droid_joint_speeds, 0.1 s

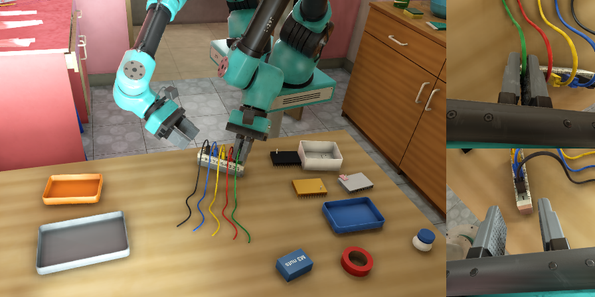R joints -41 81 53 51 69 67, 485 410 67, -59 65 -48, 74 67 0, 40. L joints 30 23 132 44 -28 137, 391 521 67, 42 37 -83, 66 -75 0, 7. Camera 762 1158 639, -36 -71 -60, -91 41 6

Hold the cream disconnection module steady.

[0.00, 0.00, 0.00, 0.00, 0.00, 0.00, 0.58, 0.00, 0.00, 0.00, 0.00, 0.00, 0.00, 1.00]
